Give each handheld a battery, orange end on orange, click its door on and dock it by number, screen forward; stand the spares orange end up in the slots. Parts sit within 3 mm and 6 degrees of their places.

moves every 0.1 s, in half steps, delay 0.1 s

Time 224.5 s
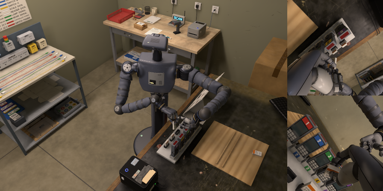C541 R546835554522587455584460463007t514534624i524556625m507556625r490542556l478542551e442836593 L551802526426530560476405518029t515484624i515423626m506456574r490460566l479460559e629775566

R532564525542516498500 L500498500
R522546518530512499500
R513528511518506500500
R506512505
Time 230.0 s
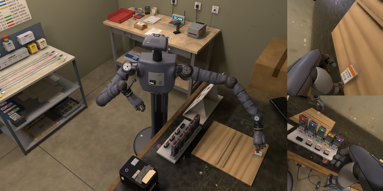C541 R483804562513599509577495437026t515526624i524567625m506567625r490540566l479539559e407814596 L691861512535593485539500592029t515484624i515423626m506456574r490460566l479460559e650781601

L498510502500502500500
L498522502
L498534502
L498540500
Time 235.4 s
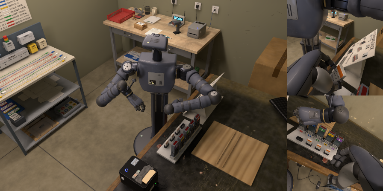C541 R483804562513599509577495437026t515526624i524567625m506567625r490540566l479539559e408815596 L562820578572568515517504401019t515477624i515432625m506455563r490457556l478459551e605772550

L501580506492554477500e372494470
R500498500 L508584503490556479500e379528481
L508590505490556479500
L508582505492552479500e415586504
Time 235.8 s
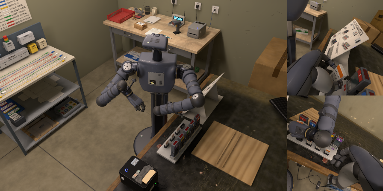C541 R483804562513599509577495437026t515526624i524567625m506567625r490540566l479539559e407815596 L562837578582554480476499403019t514477624i515432625m506455563r490457556l478459551e577772543

L508574503492548481500e426584513
L508560503493538485500e438564517
L504540502495526491500
L502520502496514496500
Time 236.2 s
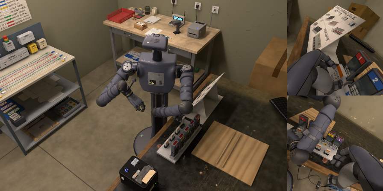C541 R483804562513599509577495437026t515526624i524567625m506567625r490540566l479539559e407815596 L563852577576540449444500417019t514477624i515432625m506455563r490457556l478459551e560789545

L500508502500506498500
hold
hold
hold
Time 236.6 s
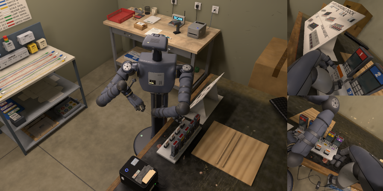C541 R483804562513599509577495437026t515526624i524567625m506567625r490540566l479539559e407815596 L563855578573538444439501421019t514477624i515432625m506455563r490457556l478459551e557792546

L500508500498498500500
L502516500
L502522500498498498500
L500520500
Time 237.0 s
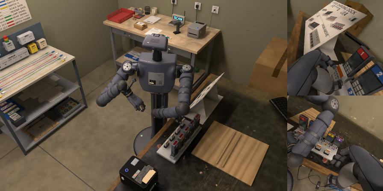C541 R483804562513599509577495437026t515526624i524567625m506567625r490540566l479539559e407815596 L564856578574537444440500420019t514477624i515432625m506455563r490457556l478459551e557793546

L500516500500498500500
L500512500
hold
hold
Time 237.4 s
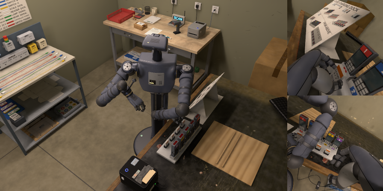C541 R483804562513599509577495437026t515526624i524567625m506567625r490540566l479539559e407815596 L564860577575537445441500419019t514477624i515432625m506455563r490457556l478459551e557796547

hold
L500512500t501492498i501508498
L500522500t499500500i500501500
L500518502t500501500i500498500
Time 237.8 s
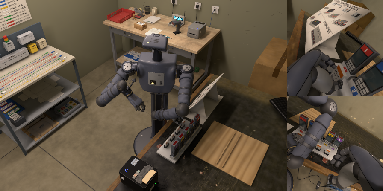C541 R483804562513599509577495437026t515526624i524567625m506567625r490540566l479539559e407815596 L564861577575537445441500420019t514478624i515432625m506455563r490457556l478459551e557796547

Lt500502500i500497500
Lt500503500i500496500
Lt500506500i500493500m500501503r500501502l500501501
L496494504t500504500m500500506r500504504l501503503
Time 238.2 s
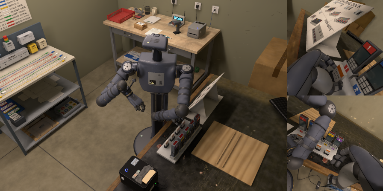C541 R483804562513599509577495437026t515526624i524567625m506567625r490540566l479539559e407815596 L564864578575537445441500419024t514480624i515428626m506455563r490457556l478459551e556798548

L489486507t501502500m500500506r500501505l501502505
L483466513t501507500i500492500m500500506r500501503
L478446516m500501505r499499505
L478420516500500502500l500500502e491450489
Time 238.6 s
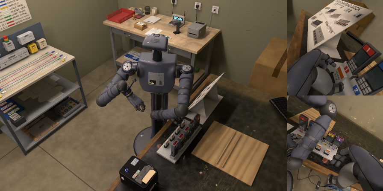C541 R483804562513599509577495437026t515526624i524567625m506567625r490540566l479539559e407815596 L562860579575537445441500419032t515485624i515421626m506456570r490459561l479461555e555797548

L485400513m500500502e497434486
L491394505r500500502l500500502e505430486
L498400502m500500501e507432491
L502426500l501500502e496432496
